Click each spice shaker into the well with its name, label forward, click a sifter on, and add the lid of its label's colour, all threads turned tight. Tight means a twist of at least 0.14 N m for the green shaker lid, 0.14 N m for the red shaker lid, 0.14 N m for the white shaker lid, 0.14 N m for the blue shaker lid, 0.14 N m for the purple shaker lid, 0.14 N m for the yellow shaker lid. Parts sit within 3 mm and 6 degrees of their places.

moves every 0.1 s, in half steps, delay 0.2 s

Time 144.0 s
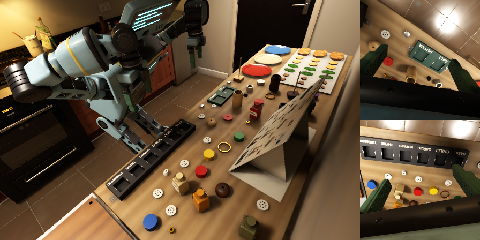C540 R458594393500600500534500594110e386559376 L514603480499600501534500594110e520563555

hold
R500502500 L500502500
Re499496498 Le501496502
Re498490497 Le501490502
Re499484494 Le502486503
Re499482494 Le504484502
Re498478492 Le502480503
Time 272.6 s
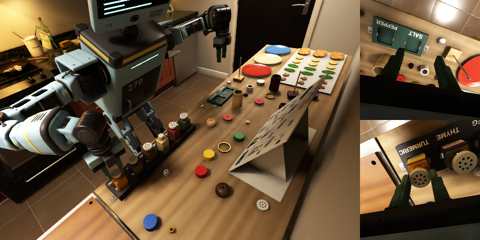C540 R432637346499600501574500567034e356586355 L549614507500600501556499583054e539580580

R500508500
R500510500
R500514500
R500520500
R500524500
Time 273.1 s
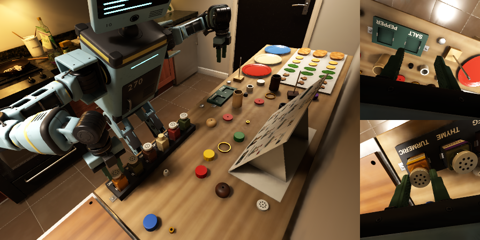C540 R432638346499600500574500567034e356586355 L549614507500600501556499583054e539580580

R500528500
R501502497500500500500
R501500497
R502500499500500500500
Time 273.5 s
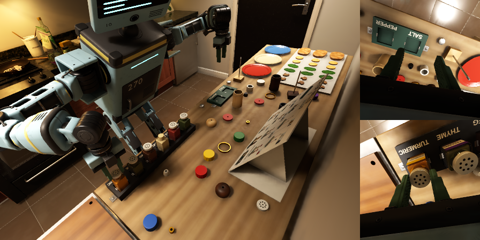C540 R432638347500600500574500567034e356586355 L549614507500600501556499583054e538580580

hold
R500500500
hold
R500500500
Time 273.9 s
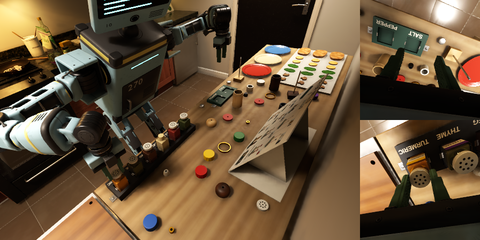C540 R432638346500600500574500567034e356586355 L549614507500600501556499583054e539581580

R498500501501500502500
hold
R500502500
R500506500
R500512500
R500516500
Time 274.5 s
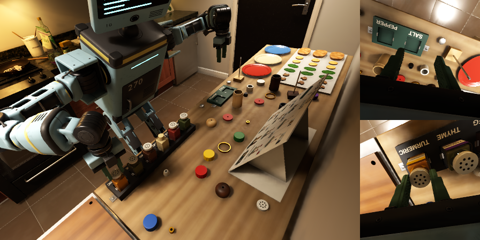C540 R432638346499600501574500567034e356586355 L549614507500600501556499583054e539580580

R500520500
R500524500
R500530500503500501500
R500534500
R501502497501500502500
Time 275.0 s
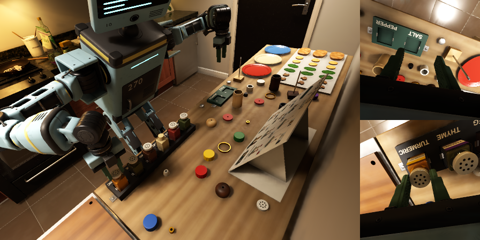C540 R432638346499600500574500567034e356586355 L549614507500600501556499583054e538580580

hold
hold
hold
hold
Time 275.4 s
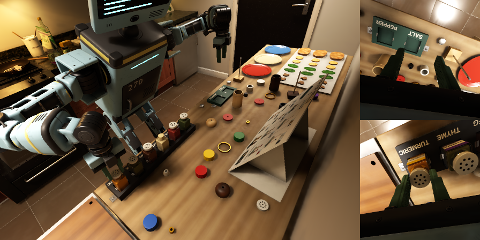C540 R432638346499600501574500567034e356587355 L549614507500600501556499583054e539581580

hold
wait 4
R502500499500500500514
hold
hold
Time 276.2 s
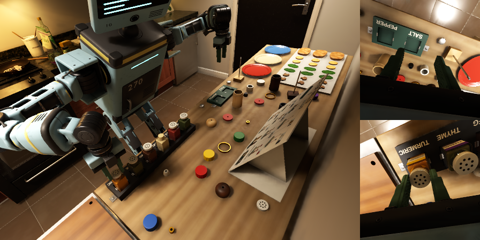C540 R432638346499600501574500567034e356586355 L549614507500600501556499583054e539580580

hold
R498498501
R500484500500504500500
R506468499502510499500
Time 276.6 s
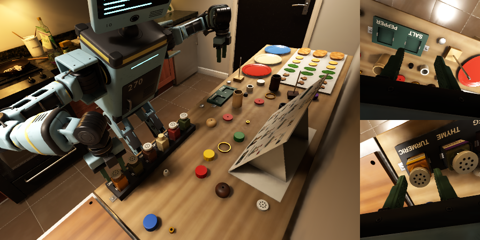C540 R432638346499600501574500567048e356586355 L549614507500600501556499583054e539580580

R522464501502532496500
R540470504501558495503
R554482504503578493500
R561494505507590493503
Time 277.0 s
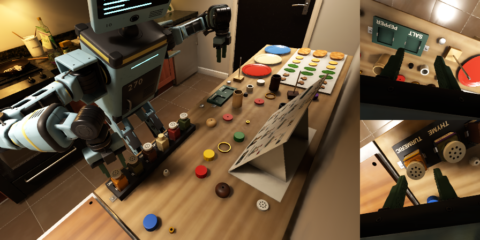C540 R435632346501600501585498553048e357586354 L549614507500600501556499583054e539580580

R561502505509594492500
R561506505511594491500e537502487
R561508505512592493500
R561508505514592492503
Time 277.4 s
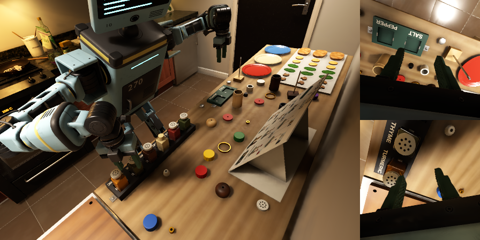C540 R448630347508600503599492489052e367587350 L549614507500600501556499583054e539580580

R562514506516592492500
R561518505517592494500
R556524503516582495500
R549528503516570495500e527508495
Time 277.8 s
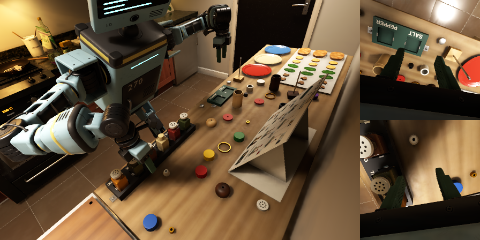C540 R462633348517599505568492427055e375589347 L549614507500600501556499583054e538580580

R533530503512550497500
R517530501506528499500
R507520500502512499500
hold
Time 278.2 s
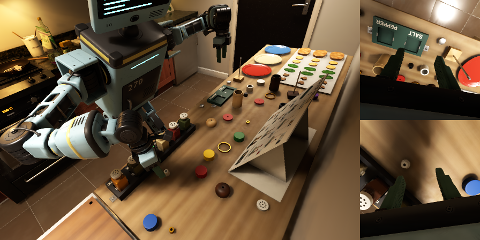C540 R471639349521598506529499404055e382591346 L549614507500600501556499583054e539581580

hold
hold
B506501500
B519502500
B533504500
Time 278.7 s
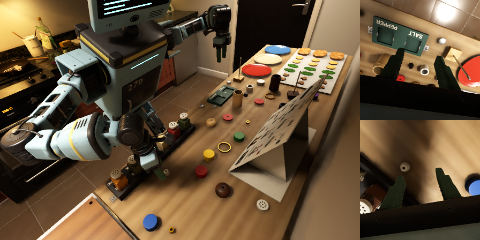C540 R472641349522597505526499403055e383592346 L549614507500600501556499583054e539580580

B545506500
B554507500
B558507500
B559507500
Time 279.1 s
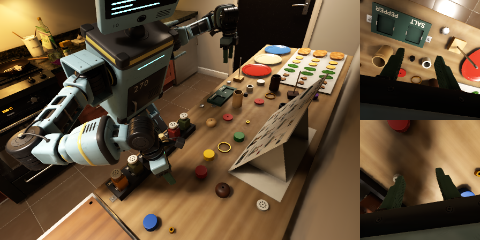C540 R482641342522597505526499403055e393592339 L560614500501600501556499583054e549581573

B556507500
B550506500
B540505500
B528504500
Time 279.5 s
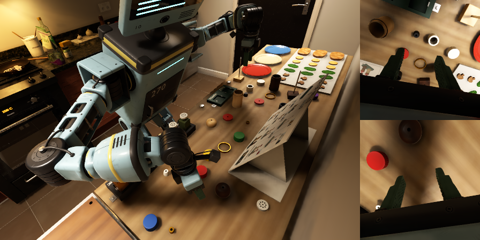C540 R504641328522597505526499403055e415592326 L582614486500600501556499583054e571580559

R495498503 B514502500
hold
hold
hold
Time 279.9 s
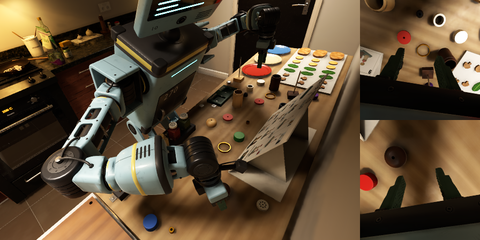C540 R516641321521598505526500403055e427592319 L594614479500600501556499583054e583580552

hold
hold
hold
hold
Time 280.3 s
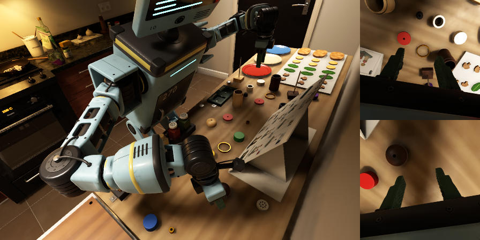C540 R515641322522597505526499403055e426592319 L593614480500600501556499583054e582580553

R517502501
R538506500
R559508501500502500500
R578510504
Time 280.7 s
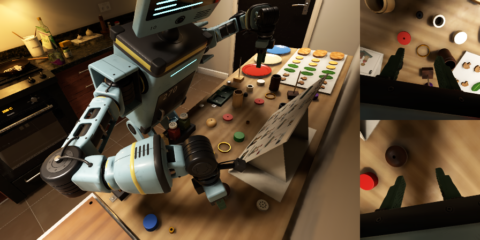C540 R517641322522597505526499403055e428593319 L593614480500600501556499583054e582580552

R592514505
R598518503500502500500
R586528503
R570536504
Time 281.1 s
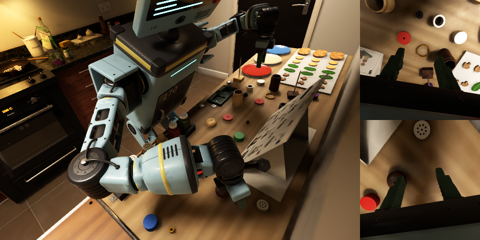C540 R533644322522597506525500403055e444595318 L593614480500600501556499583054e583580552

R542538500
R521532499
R506518499
R500506500
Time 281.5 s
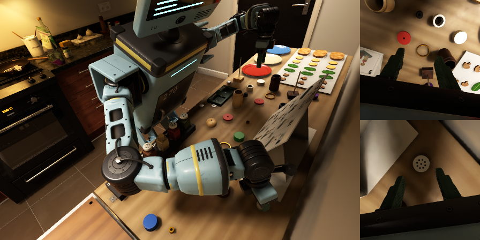C540 R548651323521598506524500403055e459599321 L593614480500600501556499583054e583580552

hold
hold
R510514501
R520530502
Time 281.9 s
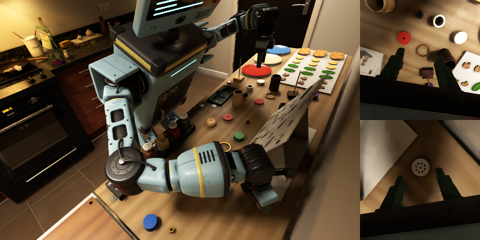C540 R549653323522598505524500403055e460600322 L593614480500600501556499583054e583580552

R520536502
R513532502
R505520501
R500508500
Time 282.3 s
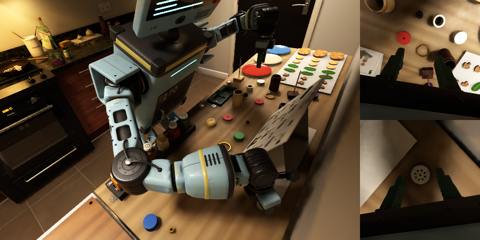C540 R552658323521598506524500403055e463602323 L593614480500600501556499583054e583581552

R500500500
R500500500500502500471
hold
hold
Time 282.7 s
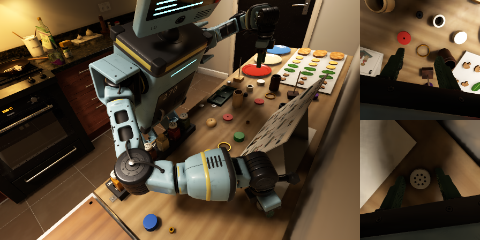C540 R553661323522598505524500403055e464603323 L593614480500600501556499583054e583580552

hold
hold
hold
R497482499 L518500496500494500500
R489462502e488476491 L539498490500486500503
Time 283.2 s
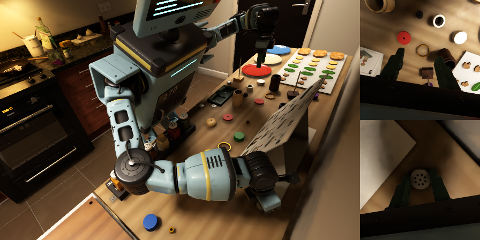C540 R553661323522597505523500403034e464603323 L593614480500600501556499583054e583580552

R467446504 L564496486500478500500
R440440506 L585496481500472500500
R419436510 L602496475499466498500
R406442511 L611496474499462498503
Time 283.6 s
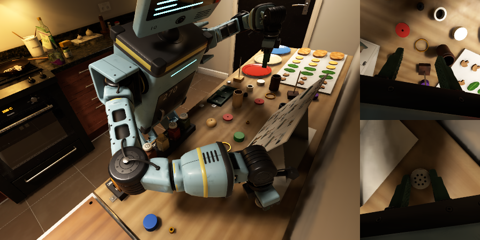C540 R549654323522597505523500403034e460599322 L601614478500600501547499588057e585580550

R400448512 L615494474499460498500
R397450512 L618496475499460498500e535488434
R397452512 L615496474499460498500e531480432
R394452511 L615500474499460498504e529486424
